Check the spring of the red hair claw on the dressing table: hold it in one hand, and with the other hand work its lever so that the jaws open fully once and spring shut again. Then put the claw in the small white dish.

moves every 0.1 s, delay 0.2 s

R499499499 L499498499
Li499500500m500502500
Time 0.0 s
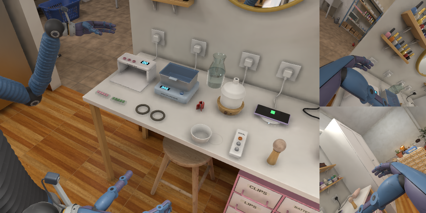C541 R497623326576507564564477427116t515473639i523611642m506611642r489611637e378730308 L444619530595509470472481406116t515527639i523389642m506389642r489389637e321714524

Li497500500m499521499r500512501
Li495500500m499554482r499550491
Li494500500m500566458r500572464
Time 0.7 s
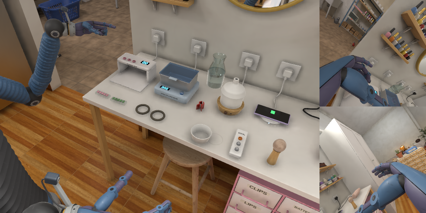C541 R497623326576508564564477427116t515473639i523611642m506611642r489611637e378730308 L444619530595509470472481406087t515527639i516389642m505461600r490464599e321714524

hold
Ri499500500m500498500
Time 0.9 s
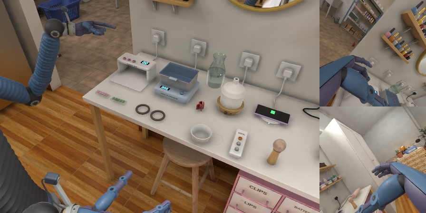C541 R497623326576508564564477427116t515473639i523611642m506611642r489611637e378730308 L444619530595509470472481406085t515527639i515389642m506465583r491469572e321714524

Ri497500500m499475498r500488501
Ri495500500m499442479r499450491
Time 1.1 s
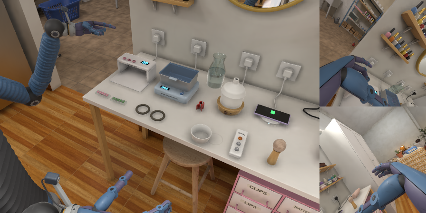C541 R497623326576508564564477427116t515473639i523611642m506611642r489611637e378730308 L444619530595509470472481406085t515527639i515389642m506466581r491469571e321714524

Ri494500500m500433453r500428464
Ri495500500m501456450r502441437
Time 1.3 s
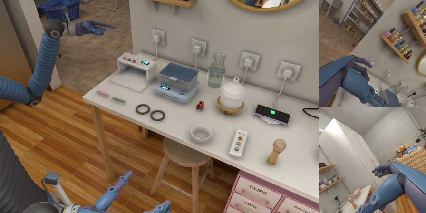C541 R497623326576508564564477427116t515473639i522611642m506603642r489608638e378730308 L444619530595509470472481406085t515527639i515389642m506466581r491469570e321714524

Rm502483464r502473446
hold
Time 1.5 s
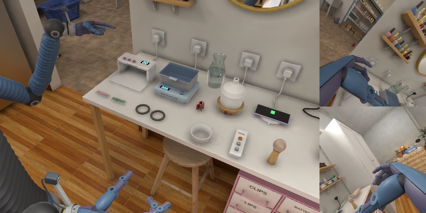C541 R497623326576508564564477427089t515473639i517611642m505542607r490545613e378730308 L444619530595509470472481406085t515527639i515389642m506466581r491469570e321714524

Rm500499493r501500492
Rt500501500m500500497 Lt500499500i500501500
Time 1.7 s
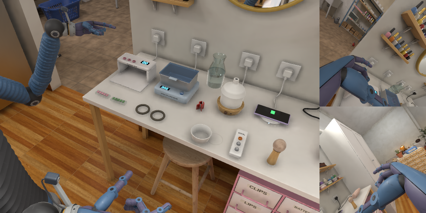C541 R497623326576508564564477427085t515473639i515611642m506535588r490531578e378730308 L444619530595509470472481406085t515527639i515389642m506466581r491469570e321714524

R501499501t500504502i500496500 L502497498503500500500t500496501i500504500
R503500505500499500500t500507503i500493500 L506496495507501500500t500493502i500507500
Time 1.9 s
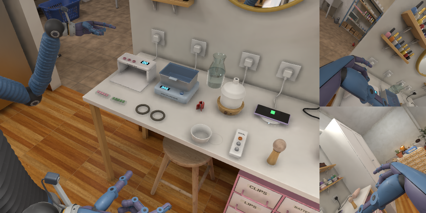C541 R497623326576508564564477427085t515473639i515611642m507534582r491531571e378730308 L444619530595509470472481406085t515527639i515389642m506466581r491469570e321714524

R505501510500497500500t500509502i500490500 L512495492512501500500t500491502i500509500
R507502513500497500500t500510501i500490500 L516493490516501499500t500490502i500510500
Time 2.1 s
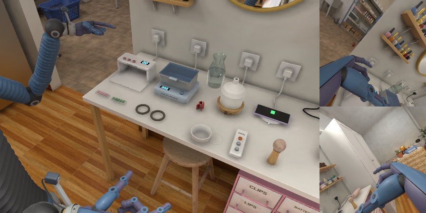C541 R497623326576508564564477427083t515474639i515610642m507534581r491531570e378730308 L444619529595509471472482405083t515526639i515391642m506466581r491469570e322714524

R508503514500497500500t500508502i500490500 L519492488518502499500t500491503i500511500
R509503515500496500500t500510500i500490500 L519492488519502500500t500490501i500511500e503487514
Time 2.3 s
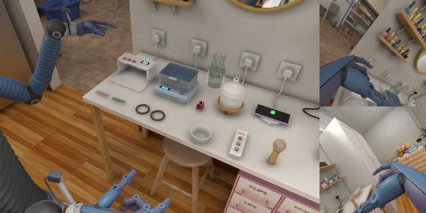C541 R498623328575508566565477428073t515480641i515603642m507534581r491531570e378730309 L446618528595512471472490405075t515521640i515397642m506466581r491469570e322713526

R508503516500496500500t500509500i500490500 L519493488519502500500t500489500i500510500e503486515
R508503515500496500500t500509500i500489500 L518492487519502499500t500489498i500510500e504487514
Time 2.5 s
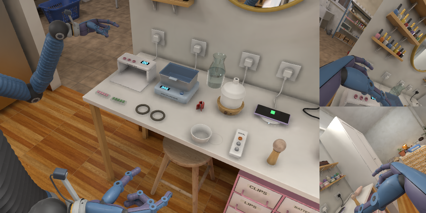C541 R501625333573508568567477430062t515487643i515595642m507534581r491531570e379730310 L452617525594517471470506405062t515513643i515406642m506466581r491469570e323709530

R509503515500496500500t500506500i500495500 L519493487518502499500t500494499i500505500e506487512
R509502515500496500500t500507498i500496500 L519492488519502499500i500505500
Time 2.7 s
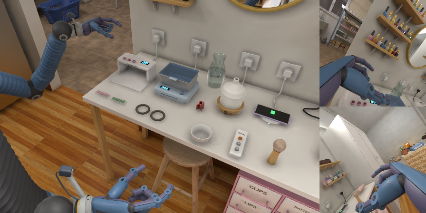C541 R502625335572508569569477432054t515493642i515590642m507534581r491531570e380729310 L455616524594520473469516406053t515506644i515411642m506466581r491469570e323707532

R508503515500497500500t500504500i500492499m500500499r500500499 L518491487519502499500
R508504516499497500500t500495499i500499500m499500500r500500501 L518493487519502500500t500498499i500501500
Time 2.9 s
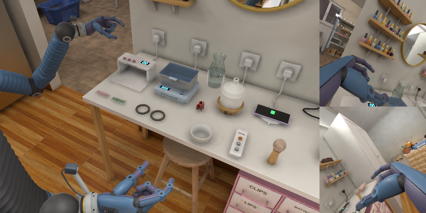C541 R504626339569508571571477434049t515495644i515584642m507534581r491531570e381729311 L459616521594523474468529410047t515503645i515416642m506466581r491469570e325704535

R508503516499496500500t500497499m500499500r500500501 L519493487519502500500t500496501i500510499m501500498r500500499
R509503515500496500500 L519493488518502499500t500499500i500501500m501500500r500500501
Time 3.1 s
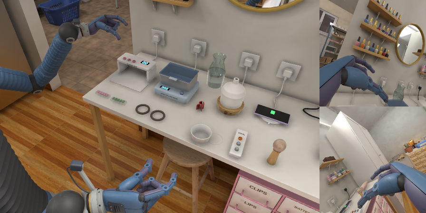C541 R506627342568508573573477435043t515499643i515581642m507535580r491531570e381729312 L463614519594526476467541415044t515501643i515418642m506466581r491469570e326701537

R509503515500496500500t500502500i500501500 L519493487518502499500t500494501i500505500m500500499r500500499e509484511
R508502515500496500500i500499500 L519492487519502500500t499500500i500495501m500500501r500500501
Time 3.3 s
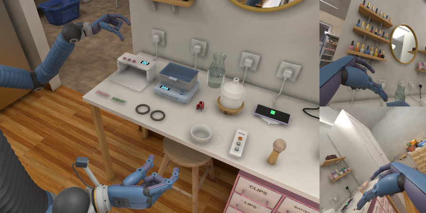C541 R508628346566509575574476438048t515495642i515582642m506534580r491531571e383728312 L468613516593530479466553422042t515500643i515421642m506466580r491469570e328698540

R508503514500497501500t500511503i501488499m500501498r500500497 L519493487519502500500
R509503515500497501500t500502500i500499500m500501500r500500499 L519493486519502500500i500496500
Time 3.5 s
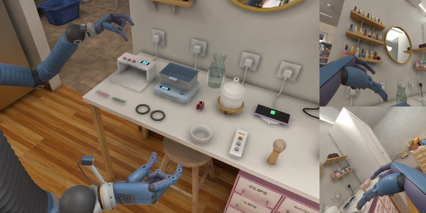C541 R510629350563509577576476440047t515496642i515583642m507534580r491531571e384728312 L472613514593532482465563430040t515498643i515422642m507466580r491469570e330694542

R509503516500496500500t500503501i500499500 L520494486518502500500
R509503515500496500500t499498499i499507500r500500501 L520493486518503500500
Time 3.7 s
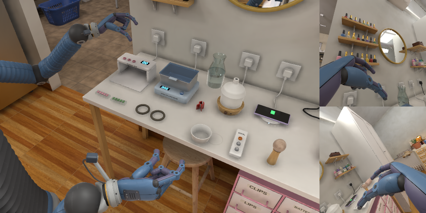C541 R512630354561509579578477442038t515502644i516576642m507534579r491531569e386727314 L477611511593535486464574443041t515499643i515420643m507465581r491469571e334688545

R508503515500496500500i500504500r500500501 L519494487519503500500e511477511
R508503515500496500500 L519493487519503500500e511476511
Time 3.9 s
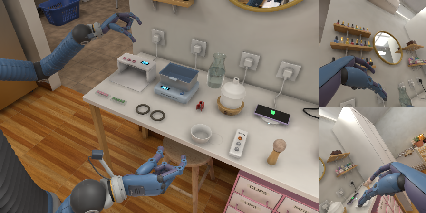C541 R514631357559510580579477444041t515501643i515579642m507535580r491531570e386727314 L481611509593536489463579451042t515499643i515419642m507465581r491469571e336686546

R508503515500497500500 L520494486518503501500e513477508
R509503515499497500500 L520495485518503501500e515476507
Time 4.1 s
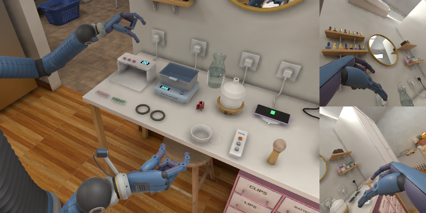C541 R516632361557510582581477446043t515500643i515582642m507535580r491531570e387726314 L485610507592538493462585463042t515499643i515419642m507465581r491469571e338681548

R509503516499496500500 L521496485519503501500
R509503515500496500500 L521497485519503502500
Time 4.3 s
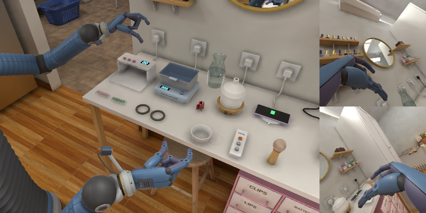C541 R517633364555510583582477448043t515500643i515582642m507535580r491531571e388725315 L490609504592539496461589476042t515499643i515419642m507465581r491469571e341676550

R509502515500496500500 L522495484518504502500
R508502515500497500500 L522496485518504503500
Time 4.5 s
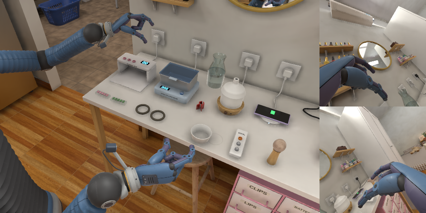C541 R519634368553511584584476451043t515500643i515582642m507535580r491531571e390724315 L494609502592540500460591489042t515499643i515419642m507465581r491469571e344671552

R508503515500497500500 L523498484518504504500
R508503516500496500500 L523498484518504504500
